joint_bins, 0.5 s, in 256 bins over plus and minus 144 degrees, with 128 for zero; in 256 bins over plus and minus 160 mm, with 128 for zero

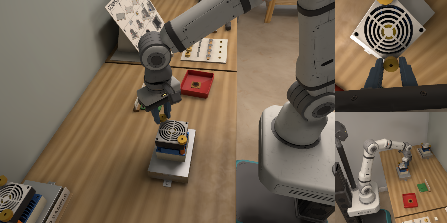R joints -24 14 105 -1 62 -115, 495 189 141, 0 -1 -100, 65 76 -1, 26. Torso joints 360. Camera 324 642 650, 22 -67 -71, -96 -26 -6

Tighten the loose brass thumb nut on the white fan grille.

128 128 128 128 127 168 1 128
